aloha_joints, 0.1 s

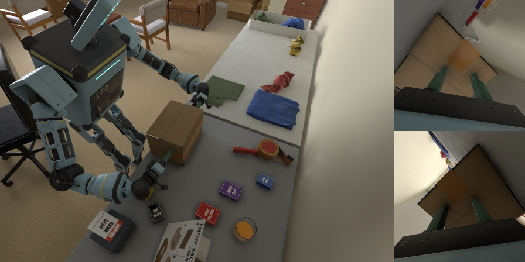R joints 49 38 -31 81 131 -66 30, 521 -168 110, 11 99 -6, -48 0 -87, 56. L joints 52 31 -30 78 126 -68 33, 533 127 114, 7 -100 -4, 50 0 87, 57. Torso joints 442. Base. Camera 806 -591 905, -21 59 -78, 93 36 3
[0.906, 0.546, -0.528, 1.355, 2.205, -1.184, 0.572, 0.52, 0.860, 0.666, -0.537, 1.409, 2.289, -1.155, 0.519, 0.51, 0.442, 0.000, 0.000, 0.000]

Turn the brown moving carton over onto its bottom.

[0.907, 0.537, -0.534, 1.361, 2.198, -1.173, 0.580, 0.52, 0.860, 0.659, -0.543, 1.419, 2.282, -1.141, 0.530, 0.51, 0.442, 0.000, 0.000, 0.000]
